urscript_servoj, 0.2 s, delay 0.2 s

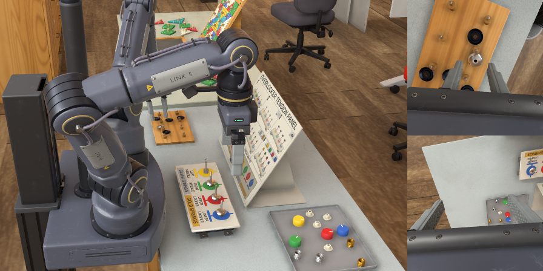R joints -50 -16 -38 90 -31 106 6, 300 -350 1270, 0 0 -100, 0 100 0, 110. L joints 56 24 -24 103 21 53 18, 190 527 915, 13 -30 -94, -94 -33 -2, 42. Torso joints 578. Base. Camera 118 -1280 1839, 12 87 -49, 99 -12 1
servoj([-0.8752, -0.2802, -0.6671, 1.5692, -0.5341, 1.8427, 0.0997]) # right
rq_move(0) # right
servoj([0.9774, 0.4199, -0.4198, 1.7952, 0.3627, 0.9255, 0.3065]) # left
rq_move(157) # left
set_torso([0.578])
set_base([0.000, 0.000, 0.0000])

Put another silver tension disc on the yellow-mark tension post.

servoj([0.9857, 0.4401, -0.4081, 1.8202, 0.3954, 0.8891, 0.3012]) # left
set_base([0.000, 0.000, -0.0001])
